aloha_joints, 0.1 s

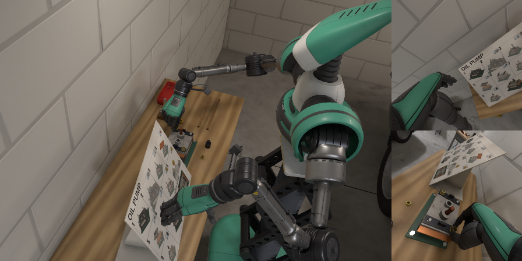R joints 37 44 -44 95 77 -65 -40, 472 -147 87, 0 -1 -100, 34 94 0, 1, tips 16 34 123, 16 58 124, 6 44 66, -10 41 60, -21 40 54. L joints 2 57 41 118 66 -101 4, 372 465 342, 0 0 -100, -100 0 0, 96, tips 15 12 123, 21 -106 124, 4 -106 125, -13 -107 122, -28 -104 102. Torso joints 369. Base. Camera 390 1023 1132, 0 -74 -67, -99 -9 11
[0.031, 0.990, 0.717, 2.054, 1.157, -1.768, 0.069, 1.00, 0.015, 0.012, 0.123, 0.021, -0.106, 0.124, 0.004, -0.106, 0.125, -0.013, -0.107, 0.122, -0.028, -0.104, 0.102, 0.643, 0.776, -0.763, 1.661, 1.350, -1.135, -0.705, 0.02, 0.016, 0.034, 0.123, 0.016, 0.058, 0.124, 0.006, 0.044, 0.066, -0.010, 0.041, 0.060, -0.021, 0.040, 0.054, 0.369, 0.000, 0.000, 0.000]

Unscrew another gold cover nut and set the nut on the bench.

[0.032, 0.991, 0.716, 2.052, 1.157, -1.767, 0.069, 1.00, 0.015, 0.012, 0.123, 0.021, -0.106, 0.124, 0.004, -0.106, 0.125, -0.013, -0.107, 0.122, -0.028, -0.104, 0.102, 0.764, 0.674, -0.806, 1.451, 1.529, -1.361, -1.164, 0.00, 0.016, 0.043, 0.121, 0.017, 0.050, 0.121, 0.006, 0.044, 0.065, -0.010, 0.041, 0.059, -0.021, 0.041, 0.053, 0.369, 0.000, 0.000, 0.000]
